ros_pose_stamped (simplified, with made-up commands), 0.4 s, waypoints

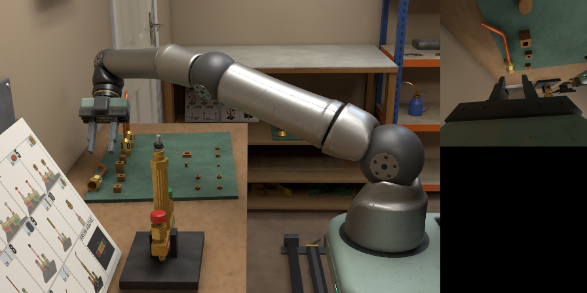R 638 -252 88, 0 67 -74, -100 0 1, 36. Base. Camera 291 985 549, 5 -94 -35, -100 -5 -2
pose: {position: {x: 0.6382, y: -0.2523, z: 0.0881}, orientation: {x: -0.658, y: 0.662, z: 0.256, w: 0.252}}
gripper: {position: 0.0359}
base: {forward: 0.0000, left: 0.0000, turn_left: 0.000}

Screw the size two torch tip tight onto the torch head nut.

pose: {position: {x: 0.6470, y: -0.2419, z: 0.0535}, orientation: {x: -0.655, y: 0.660, z: 0.260, w: 0.260}}
base: {forward: -0.0001, left: 0.0000, turn_left: 0.000}
